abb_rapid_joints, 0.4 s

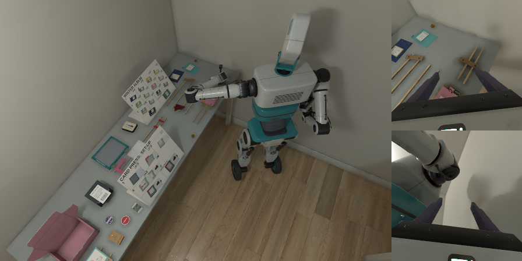R joints -57 -5 12 107 -8 108 -133, 116 -242 250, 41 18 89, 60 -79 -12, 90. L joints 42 79 -66 135 -149 61 68, 445 308 93, 62 0 -78, -1 -100 0, 113. Torso joints 385. Base. Camera -860 602 1487, 53 -3 -85, -15 -99 -6
T_ROB_R: MoveAbsJ [-57.0,-4.9,12.5,107.2,-7.8,107.5,-132.8], vmax, fine, tool0;
T_ROB_R: g_MoveTo 89.7;
T_ROB_L: MoveAbsJ [41.6,79.5,-66.1,135.2,-149.0,60.7,68.4], vmax, fine, tool0;
T_ROB_L: g_MoveTo 112.7;
Set_torso [385.3];
Set_base [0.0,0.0,0.0];

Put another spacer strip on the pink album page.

T_ROB_L: MoveAbsJ [45.0,78.2,-68.8,120.7,-126.9,33.9,25.4], vmax, fine, tool0;
Set_base [-0.3,0.0,0.0];
